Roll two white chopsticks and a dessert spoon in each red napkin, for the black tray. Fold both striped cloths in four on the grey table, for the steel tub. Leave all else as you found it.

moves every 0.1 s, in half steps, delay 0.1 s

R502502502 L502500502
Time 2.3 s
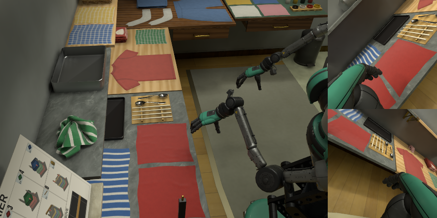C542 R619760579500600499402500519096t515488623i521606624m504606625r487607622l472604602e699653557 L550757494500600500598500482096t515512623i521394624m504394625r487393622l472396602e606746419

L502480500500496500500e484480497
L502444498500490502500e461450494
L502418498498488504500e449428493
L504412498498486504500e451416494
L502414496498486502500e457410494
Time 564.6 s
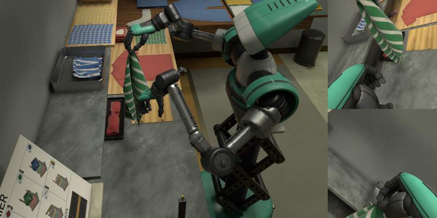C542 R470668520459591489412458477000t515544622i521555625m504555625r488551622l472553609e530684599 L492705468508599493576489436045t515483624i521423625m504423625r487423622l472421610e553709411

hold
hold
hold
hold
hold
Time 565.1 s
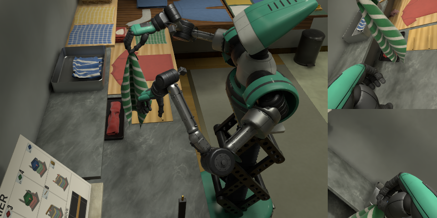C542 R470668520459591489412458477000t515544622i521555625m504555625r488551622l472553609e530684599 L492705468508599493576489436045t515483624i521423625m504423625r487423622l472421610e553709411

hold
hold
hold
hold
hold
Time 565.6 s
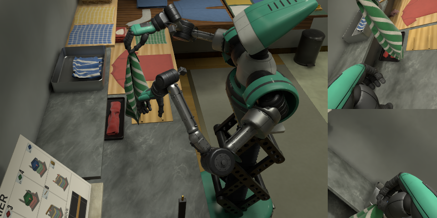C542 R470668520459591489412458477000t515544622i521555625m504555625r488551622l472553609e530684599 L492705468508599493576489436045t515483624i521423625m504423625r487423622l472421610e553709411

hold
hold
hold
hold
hold
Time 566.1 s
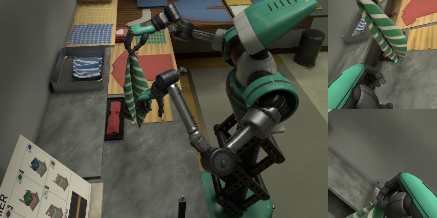C542 R470668520459591489412458477000t515544622i521555625m504555625r488551622l472553609e530684599 L492705468508599493576489436045t515483624i521423625m504423625r487423622l472421610e553709411

hold
hold
hold
hold
hold
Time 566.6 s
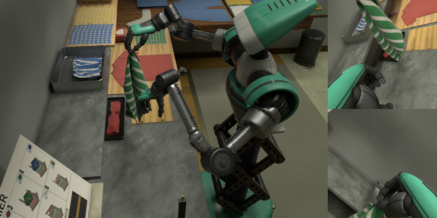C542 R470668520459591489412458477000t515544622i521555625m504555625r488551622l472553609e530684599 L492705468508599493576489436045t515483624i521423625m504423625r487423622l472421610e553709411

hold
hold
hold
hold
hold
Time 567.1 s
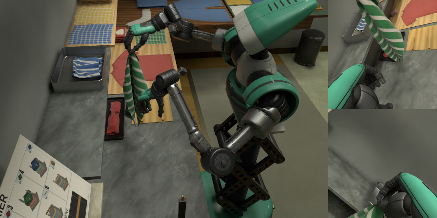C542 R470668520459591489412458477000t515544622i521555625m504555625r488551622l472553609e530684599 L492705468508599493576489436045t515483624i521423625m504423625r487423622l472421610e553709411

hold
hold
hold
hold
hold
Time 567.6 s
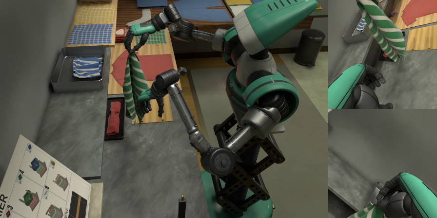C542 R470668520459591489412458477000t515544622i521555625m504555625r488551622l472553609e530684599 L492705468508599493576489436045t515483624i521423625m504423625r487423622l472421610e553709411

hold
hold
hold
hold
hold
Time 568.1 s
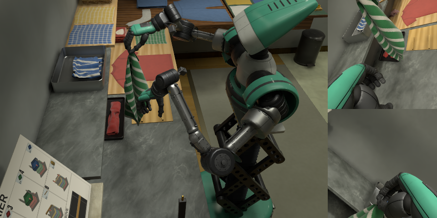C542 R470668520459591489412458477000t515544622i521555625m504555625r488551622l472553609e530684599 L492705468508599493576489436045t515483624i521423625m504423625r487423622l472421610e553709411

hold
hold
hold
hold
hold
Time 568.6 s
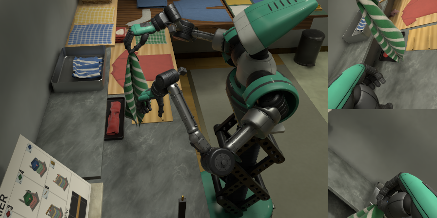C542 R470668520459591489412458477000t515544622i521555625m504555625r488551622l472553609e530684599 L492705468508599493576489436045t515483624i521423625m504423625r487423622l472421610e553709411

hold
hold
hold
hold
hold
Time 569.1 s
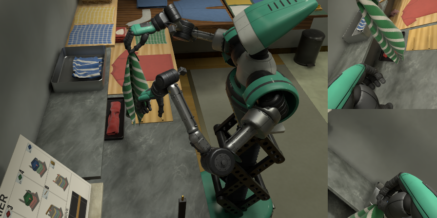C542 R470668520459591489412458477000t515544622i521555625m504555625r488551622l472553609e530684599 L492705468508599493576489436045t515483624i521423625m504423625r487423622l472421610e553709411

hold
hold
hold
hold
hold
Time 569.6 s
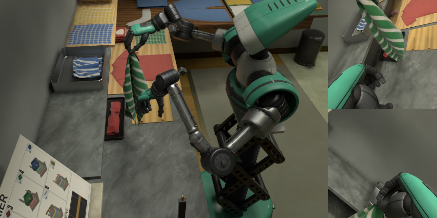C542 R470668520459591489412458477000t515544622i521555625m504555625r488551622l472553609e530684599 L492705468508599493576489436045t515483624i521423625m504423625r487423622l472421610e553709411

hold
hold
hold
hold
hold
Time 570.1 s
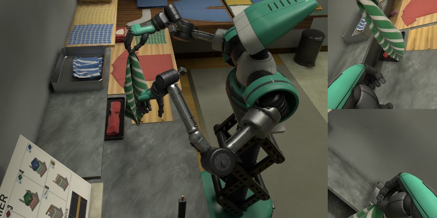C542 R470668520459591489412458477000t515544622i521555625m504555625r488551622l472553609e530684599 L492705468508599493576489436045t515483624i521423625m504423625r487423622l472421610e553709411

hold
hold
hold
hold
hold
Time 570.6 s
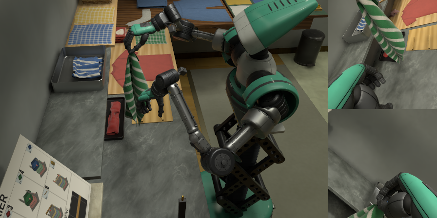C542 R470668520459591489412458477000t515544622i521555625m504555625r488551622l472553609e530684599 L492705468508599493576489436045t515483624i521423625m504423625r487423622l472421610e553709411

hold
hold
hold
hold
hold
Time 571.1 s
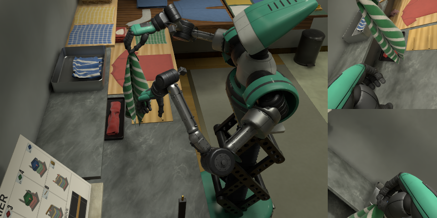C542 R470668520459591489412458477000t515544622i521555625m504555625r488551622l472553609e530684599 L492705468508599493576489436045t515483624i521423625m504423625r487423622l472421610e553709411

hold
hold
hold
hold
hold
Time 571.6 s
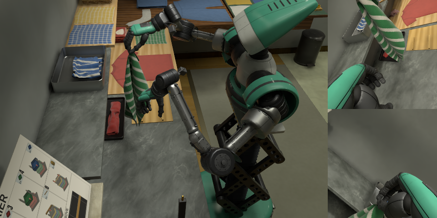C542 R470668520459591489412458477000t515544622i521555625m504555625r488551622l472553609e530684599 L492705468508599493576489436045t515483624i521423625m504423625r487423622l472421610e553709411

hold
hold
hold
hold
hold
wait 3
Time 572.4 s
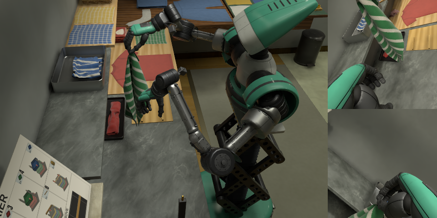C542 R470668520459591489412458477000t515544622i521555625m504555625r488551622l472553609e530684599 L492705468508599493576489436045t515483624i521423625m504423625r487423622l472421610e553709411

hold
hold
hold
hold
hold
